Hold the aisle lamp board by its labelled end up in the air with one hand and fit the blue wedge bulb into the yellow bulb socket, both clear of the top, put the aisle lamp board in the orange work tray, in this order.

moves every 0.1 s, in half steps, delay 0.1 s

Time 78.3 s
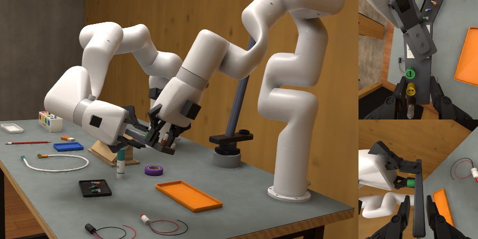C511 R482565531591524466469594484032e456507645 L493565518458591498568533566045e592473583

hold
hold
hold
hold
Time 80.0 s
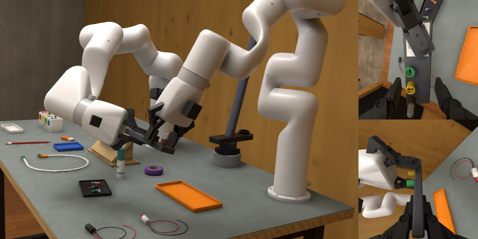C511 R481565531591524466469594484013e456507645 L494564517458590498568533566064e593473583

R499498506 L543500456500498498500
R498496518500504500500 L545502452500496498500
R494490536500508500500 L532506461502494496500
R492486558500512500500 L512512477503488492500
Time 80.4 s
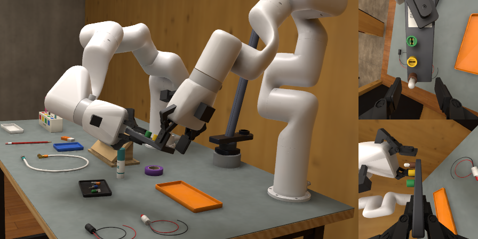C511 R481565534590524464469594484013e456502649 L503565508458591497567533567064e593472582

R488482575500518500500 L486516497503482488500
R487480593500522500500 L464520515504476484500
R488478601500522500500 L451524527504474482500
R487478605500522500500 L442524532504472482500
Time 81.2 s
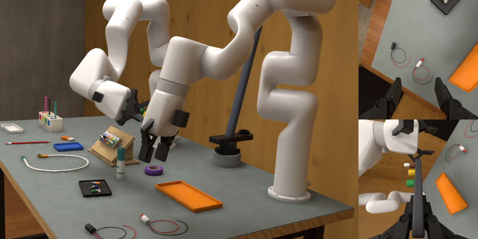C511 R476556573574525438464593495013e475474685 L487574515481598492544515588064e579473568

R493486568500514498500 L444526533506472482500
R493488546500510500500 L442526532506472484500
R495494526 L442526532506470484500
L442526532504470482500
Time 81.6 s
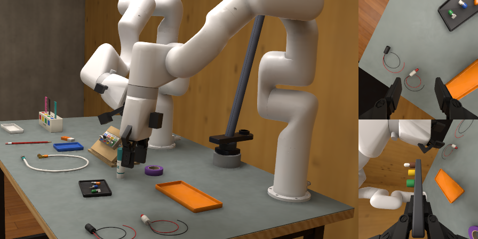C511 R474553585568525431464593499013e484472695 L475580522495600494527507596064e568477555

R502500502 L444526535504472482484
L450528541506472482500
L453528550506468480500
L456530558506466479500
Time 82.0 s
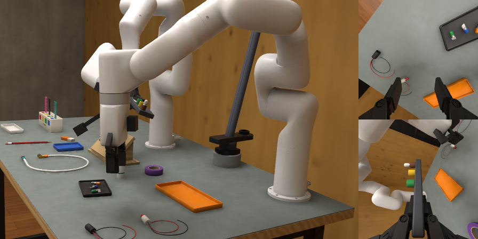C511 R474553586568525431464593499013e484472695 L464585530509600498506501600063e554486547

L459532568506468479500
L462532575506466479500e432558495
L466532579504464478500
L466532579504464478500
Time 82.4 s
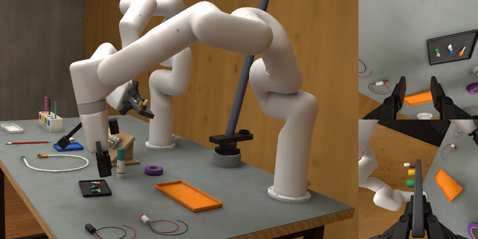C511 R474553586568525431464593499013e484472695 L454593546526596508476498597048e539498546

L468532577506468480500
L471528565506470482500
L477522548506476484500
L484514539503484490500
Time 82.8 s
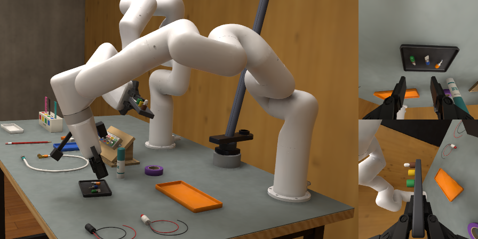C511 R474553586568525431464593499013e484472695 L449599561536591518456499590048e528511550

L490508519501490494500
L495504508
hold
L500498502
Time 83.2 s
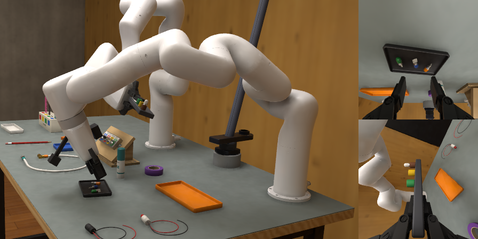C511 R474553586568525431465593498013e484472695 L447600563538590520452501588048e526514551

hold
hold
R506498505 L500502500497498506460
R511496511 L500504500495496512460
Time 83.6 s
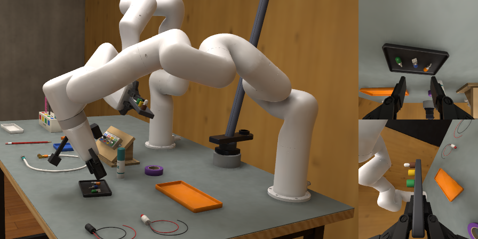C511 R474553586568525431465593498013e484472695 L447600563537591520452500588048e527512551

R520494520498502500500 L502508502490492519460
R525492527 L504512502485490525500
R529492529500500500500 L506514503481488528460
R527492529 L506516503481488528464
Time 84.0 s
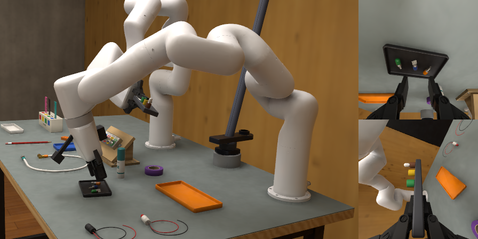C511 R479551591568524430465593498013e490472701 L448602564523596514447500585032e534501552

R524494522 L506516503488490523500
R515496516 L504514500492494515500
L500510498495496508500
R502498502 L500508500
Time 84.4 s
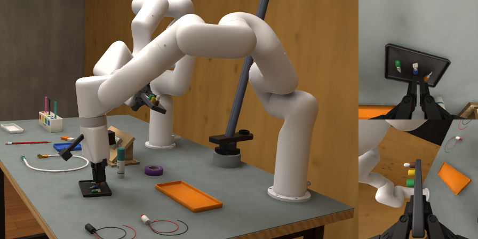C511 R483550595568524431465593498013e495472705 L449605564509599506442500581000e538496554

hold
L500502500
R500500500
hold
hold
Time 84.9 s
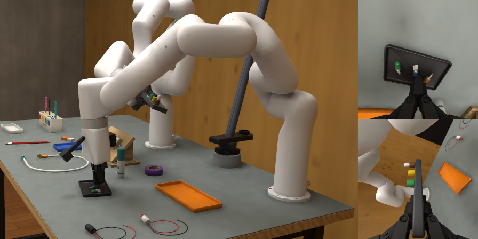C511 R483550595568524431465593498013e495472705 L449606564508599506441500581000e538496554

hold
L500502500
hold
L505504494
L509506491
L511506487
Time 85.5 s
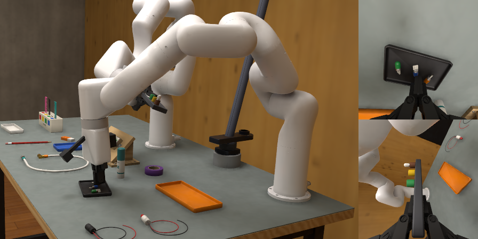C511 R483550595568524431465593498013e495472705 L449606564508599506442500581000e538496553

L512506485
L512506485
L511506487
L507506491500500500500
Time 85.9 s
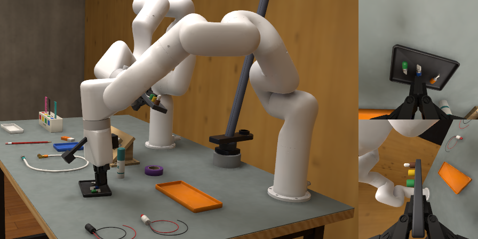C511 R483550595568524431465593498013e495472705 L451606561508599506442500581000e540495553

hold
hold
hold
L502496500
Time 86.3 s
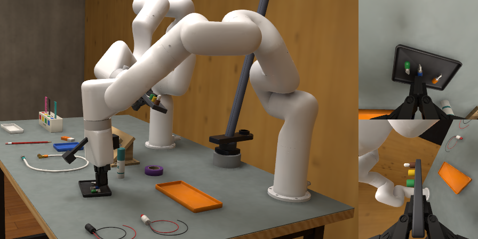C511 R483550595568524431465593498013e495472705 L451606561508600506442499581000e540494553

L502492500500500500526
L498486504500500500500
L495482506
L495486506
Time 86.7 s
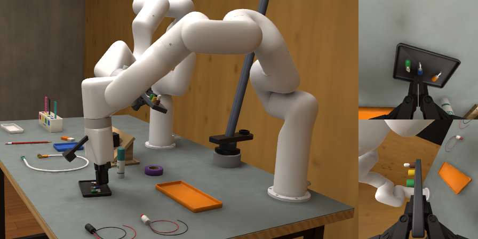C511 R483550595568524431465593498013e495472705 L451604561508599506442500581009e541493553

hold
hold
hold
hold
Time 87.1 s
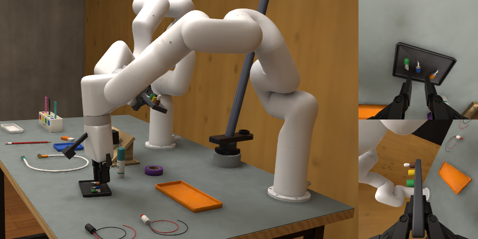C511 R483550595568524431465593498013e495472705 L451603562508599506442500581026e541493553

L498500500505500494491
L498500500509500489500
L496502496514498479500
L494502495521498472500
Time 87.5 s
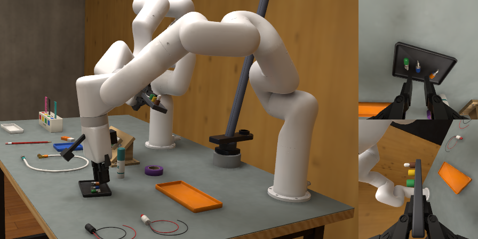C511 R483550595568525431465593498013e495472706 L450603561516598512441500581018e537497551

L494502495523500468500
L494500497523500468500
L496502500519500472500
L498506498514500479500
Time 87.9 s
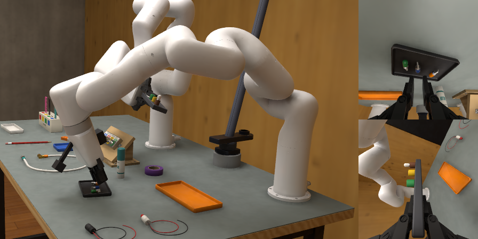C511 R483550595568525431464593498013e495472706 L450603561536589527441500581017e528513548

L498508500
L500510500502500496500
L500512502
L500514500
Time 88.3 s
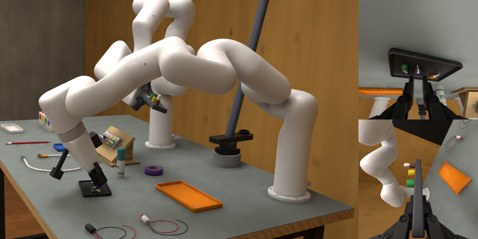C511 R483550595568524431465593498013e495472705 L449605561540587530441500581017e525518548

L500512498
L500508500
hold
hold
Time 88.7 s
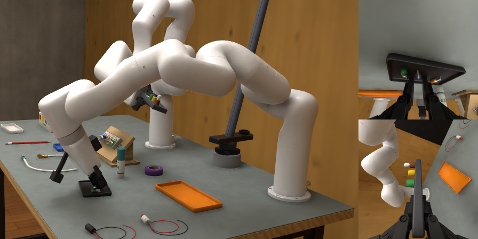C511 R483550595568524431465593498013e495472705 L449607560540587530441500581017e525519548

hold
L500500500500500500483
hold
hold
hold
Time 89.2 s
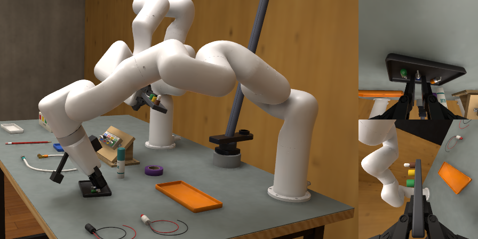C511 R483550595568524431465593498013e495472705 L449607560540587530441500581010e525519548

hold
hold
L500498500
L500492500
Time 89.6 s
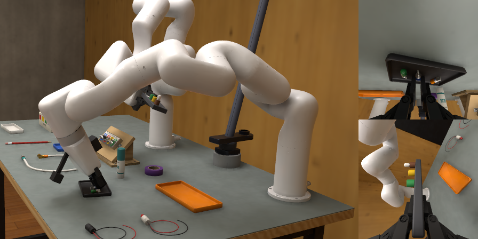C511 R483550595568524431465593498013e495472705 L449607560540587530441500581009e525519548

L500484500
L500472500
L500462500
L500456500
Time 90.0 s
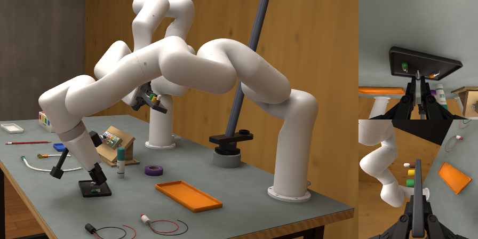C511 R483550595568524431465594498013e495472705 L449602561540587530441500581009e525517549

L500456500
L500468500
L500478500
L500488500
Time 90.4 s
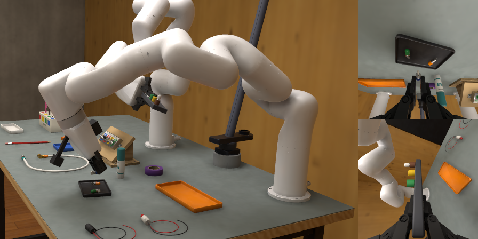C511 R483550595568524431465594498013e495472705 L449595560540587530441500580009e526514549

hold
hold
hold
hold
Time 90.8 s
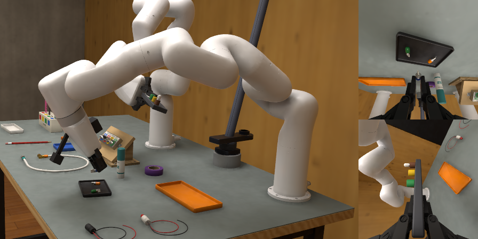C511 R483550595568524431465593498013e495472705 L449594560540587530441500581009e526514549

R497498494503502494500 L498492496502494498500
R493494487505506488500 L499480492502486496500
R488490479508512481500 L496462483505476494500
R485486468511518475500 L494446479507466491500
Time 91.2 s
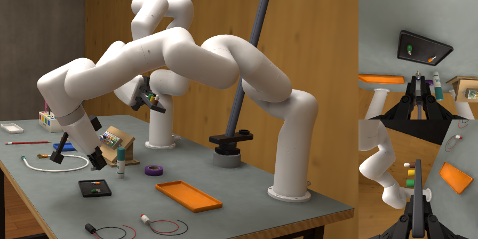C511 R482549592566522428472596503013e493472704 L449590559539585535433500575009e527514548

R480484460515522467500 L493432471509456489500
R478480454518524462500 L493424469510450485500
R477480451518526460500 L491418469510450485500
R475480451518526460500 L491420471512450485500
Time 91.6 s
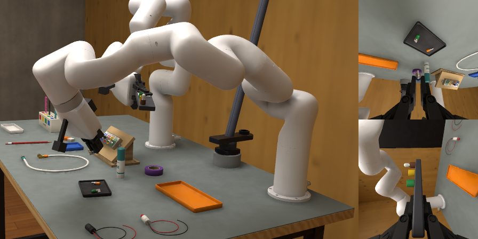C511 R477545583559514420500598518013e490472701 L447574553532579552412504547009e529515543

R475482451518526460500 L493422469512448485500
R475484451518526460500 L491422467512448485500
R477486451518526460500 L489428467511448487500
R475488451518528460500 L491440467511448487500
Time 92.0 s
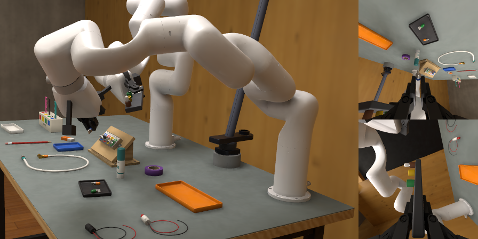C511 R472542573547510412534590528013e488472698 L445558546517572567401511512009e533512538

R477490451518528460500 L489450467511448487500
R475490451520526460500 L489458467512448485500
R473492451520526460500 L489462467510448485500
R475490451518526460500 L489464467509446487500
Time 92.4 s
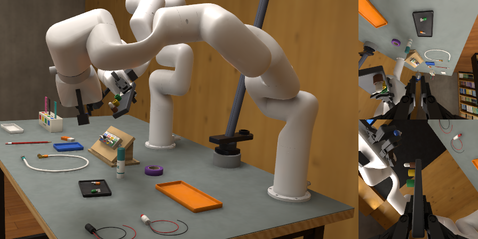C511 R466540562532511406564571530013e486472694 L443549539497566575406523476009e541504535

R478494454518526460500 L489462467509448489500
R475492451520528460500 L489466465509448487500
R475492451520528460500 L490464463510446485500
R479490452520526462500 L489462465509446487500
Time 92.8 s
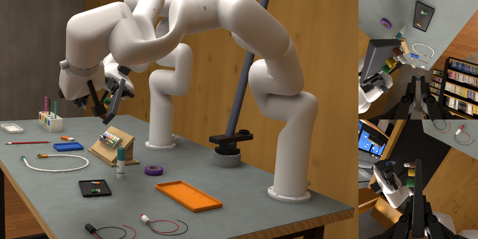C511 R461539552518516403587544524013e483473689 L440541532474562574424534444009e550494537

R478492458518524466500 L489464467509448487500
R481492464513520469500 L489466465509448487500
R488496475510514477500 L492464463509448487500
R490496483507510487500 L491464465509448487500
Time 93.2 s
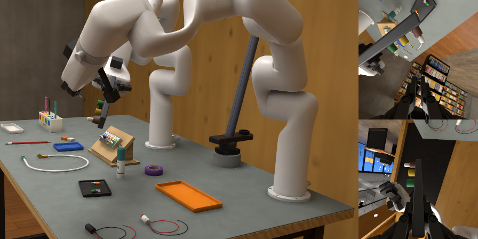C511 R457538544509523403597521514013e480474684 L438533524454561564454546424009e557487542

L489466465507448487500
R498500498500502498500 L491468467507450487500
L495476473507456489500
L498488484507464491500
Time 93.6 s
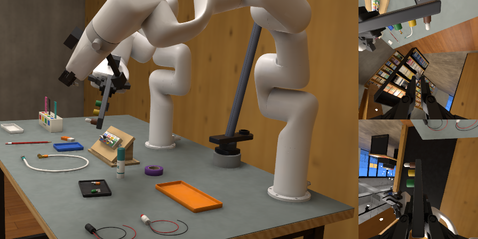C511 R456537543507524403598518512013e480474683 L437527517439562549488554416009e562482548

L500504500505476492500
L503516508500486496500
L506526517
L510532523
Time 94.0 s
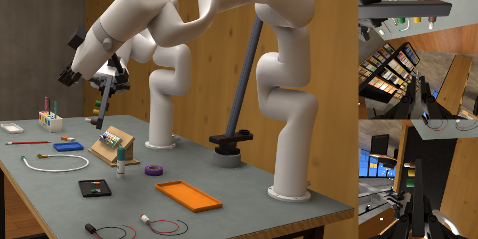C511 R456537543507524403598518512013e480474683 L437529518436564542500555417009e564479552

L510534525
L510534523
L510534523
L510532521
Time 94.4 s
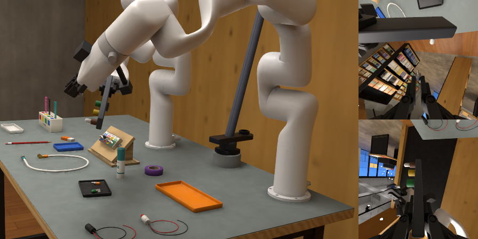C511 R456537543507524403598518512013e480474683 L439536523436564542500555417009e566478554

L512536525
L510534523
L508528521
L508526517
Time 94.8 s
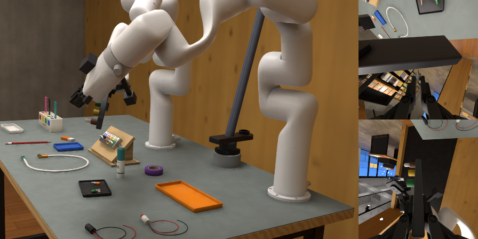C511 R456537543507524403598518512013e480474683 L441543528436564542500555417009e567477556

L507520513
L503512508
hold
hold
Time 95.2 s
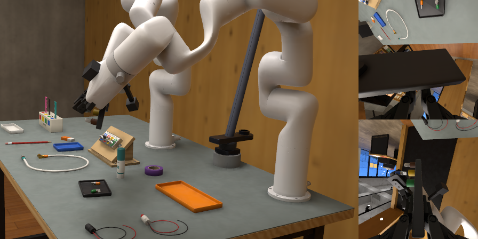C511 R456537543507524403598518512013e480474683 L442546530436564542500555417009e568477557

hold
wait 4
L502502502502502500500
L505502507504504500500
L508502505
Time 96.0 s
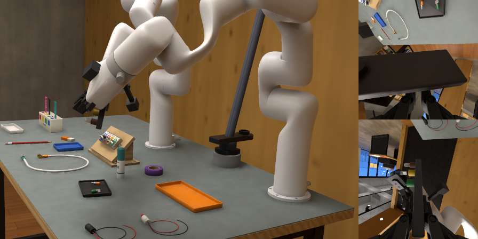C511 R456537543507524403598518512013e480474683 L443547530436563544499556417009e568477556

L508502501
L508502501
L508502501
R502500498 L508500501
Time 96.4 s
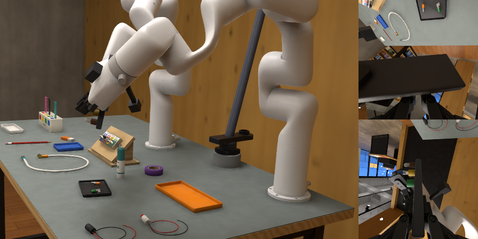C511 R456537543507524403598518512013e480474683 L444547531436563545498557418009e569476557

R500500500500502502500 L508502501
R500500500 L508502501
L508502501500502498500
R496500500500502502500 L510502501
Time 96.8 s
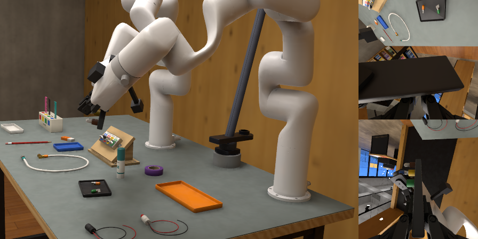C511 R457537543507524403598518512013e480474683 L446547531436563544498557418009e569476557

L510502501
hold
hold
hold
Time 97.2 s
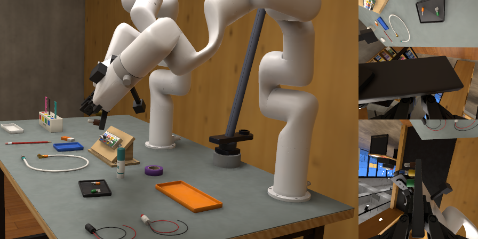C511 R458537543508525403598518513013e480474683 L447547531437563545498556417009e570476558

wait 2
R490498501 L508502503
R490498501500504504500 L512504503
R490498501498506504500 L514504503
R486498501498506504500 L512506503
L514506503
